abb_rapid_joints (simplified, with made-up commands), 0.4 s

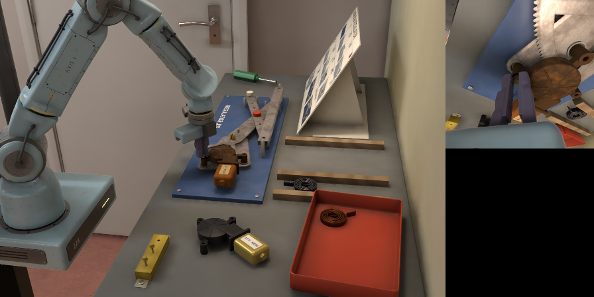R joints -25 30 12 116 -21 40 72, 432 256 55, 0 0 -100, 62 79 0, 9. Torso joints 571. Base. Camera 768 -1007 727, -19 87 -46, 98 20 -4
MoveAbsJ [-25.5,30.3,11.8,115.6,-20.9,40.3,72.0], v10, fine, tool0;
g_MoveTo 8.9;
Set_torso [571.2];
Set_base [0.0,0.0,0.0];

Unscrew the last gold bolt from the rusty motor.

MoveAbsJ [-20.0,30.9,19.0,116.1,-27.4,41.3,48.7], v80, fine, tool0;
g_MoveTo 0.1;
Set_base [0.0,-0.1,0.0];
